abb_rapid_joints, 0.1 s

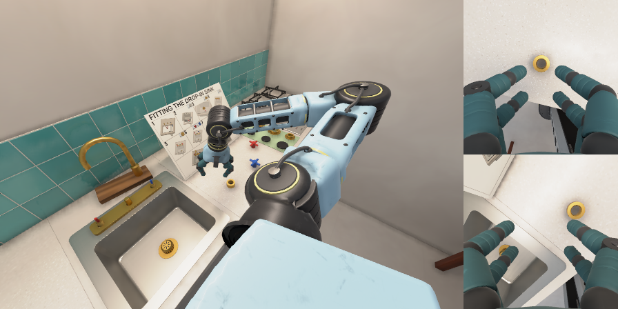R joints 68 119 -77 138 -97 70 -2, 306 -436 1005, 20 -10 -98, -90 -42 -14, 60, tips 19 -38 131, 19 38 131, -19 39 131, -19 -38 131. L joints 90 70 -96 135 -107 80 -22, 397 218 994, 25 -1 -97, 2 -100 1, 32, tips 19 24 131, 19 -24 131, -19 -24 131, -19 24 131. Torso joints 747. Base. Head -67 42. Camera 85 -77 1454, 29 -68 -67, -92 -40 0
T_ROB_R: MoveAbsJ [67.9,118.8,-76.6,137.9,-97.3,69.7,-1.6], vmax, fine, tool0;
T_ROB_R: g_MoveTo 60.2;
T_ROB_R: Set_thumb [18.5,-38.1,130.7];
T_ROB_R: Set_index [18.6,38.3,130.5];
T_ROB_R: Set_middle [-18.6,38.6,130.6];
T_ROB_R: Set_ring [-18.6,-37.9,131.0];
T_ROB_L: MoveAbsJ [90.2,70.1,-96.1,135.4,-107.2,79.6,-21.9], vmax, fine, tool0;
T_ROB_L: g_MoveTo 32.0;
T_ROB_L: Set_thumb [18.8,24.1,131.2];
T_ROB_L: Set_index [18.6,-24.2,131.1];
T_ROB_L: Set_middle [-18.6,-24.0,130.6];
T_ROB_L: Set_ring [-18.6,24.0,131.0];
Set_torso [746.7];
Set_base [0.0,0.0,0.0];
Set_head [-66.6,42.0];

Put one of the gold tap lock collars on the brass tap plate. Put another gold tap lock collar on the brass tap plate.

T_ROB_R: MoveAbsJ [65.9,125.2,-78.3,136.0,-93.5,70.5,-16.5], vmax, fine, tool0;
T_ROB_R: g_MoveTo 60.1;
T_ROB_R: Set_thumb [18.5,-37.7,130.7];
T_ROB_R: Set_middle [-18.6,38.6,130.5];
T_ROB_R: Set_ring [-18.6,-38.0,131.1];
T_ROB_L: MoveAbsJ [90.2,70.0,-96.1,135.3,-107.2,79.6,-21.9], vmax, fine, tool0;
T_ROB_L: Set_thumb [18.8,24.3,131.3];
T_ROB_L: Set_index [18.6,-24.0,130.9];
T_ROB_L: Set_middle [-18.6,-24.4,130.7];
T_ROB_L: Set_ring [-18.6,24.3,131.1];
Set_base [-0.1,0.0,0.0];
